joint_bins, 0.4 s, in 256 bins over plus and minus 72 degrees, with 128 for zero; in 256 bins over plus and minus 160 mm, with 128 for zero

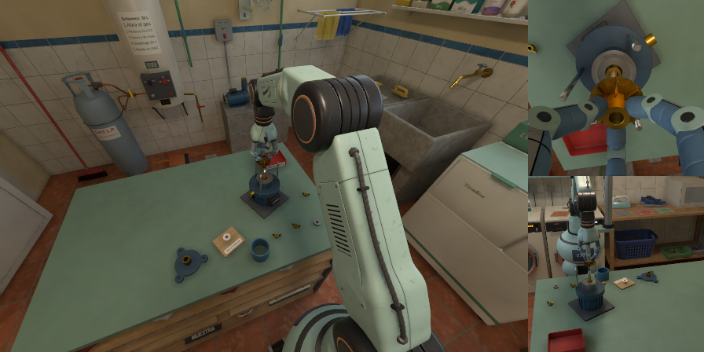R joints 2 36 72 0 69 -51, 597 -23 1086, 0 0 -100, 66 75 0, 18, tips 0 -16 147, 15 9 146, -14 9 147. Torso joints 319. Base. Camera 44 181 1573, 66 -25 -71, -35 -94 0

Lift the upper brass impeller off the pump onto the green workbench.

115 131 121 127 132 141 5 128 128 128 129 127 128 127 127 128 128 128 128 128
